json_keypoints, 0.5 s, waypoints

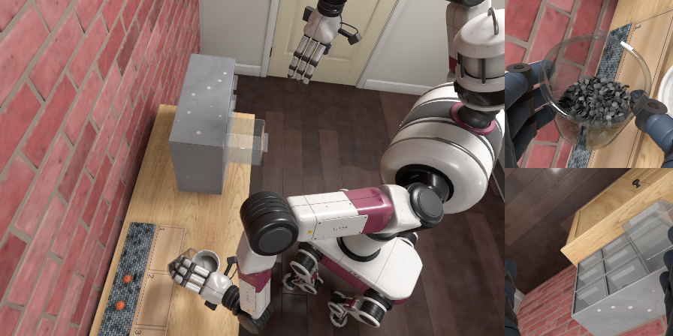R 458 49 501, 0 0 -100, 0 100 0, 126, tips 0 -75 145, 23 74 147, 0 74 147, -23 74 147. L 446 598 119, 97 5 -23, -19 -41 -89, 64, tips 0 43 145, 23 -36 146, 0 -38 147, -23 -38 147. Camera 217 742 1040, 26 -49 -84, -80 -59 9
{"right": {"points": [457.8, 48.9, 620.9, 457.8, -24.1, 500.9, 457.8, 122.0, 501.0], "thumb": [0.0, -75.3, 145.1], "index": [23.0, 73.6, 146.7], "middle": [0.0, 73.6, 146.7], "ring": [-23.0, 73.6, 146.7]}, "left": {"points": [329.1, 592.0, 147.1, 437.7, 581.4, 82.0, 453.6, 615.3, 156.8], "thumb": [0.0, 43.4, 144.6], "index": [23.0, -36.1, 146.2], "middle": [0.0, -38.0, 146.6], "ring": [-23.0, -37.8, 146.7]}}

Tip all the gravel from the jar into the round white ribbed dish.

{"right": {"points": [457.6, 48.5, 620.9, 457.7, -24.6, 500.9, 457.7, 121.5, 500.9]}, "left": {"points": [325.2, 596.4, 142.1, 435.5, 589.5, 84.1, 448.4, 616.1, 146.3], "thumb": [0.0, 7.5, 135.0], "index": [23.0, -16.9, 142.2], "middle": [0.0, -16.1, 142.5], "ring": [-23.0, -15.9, 142.5]}}
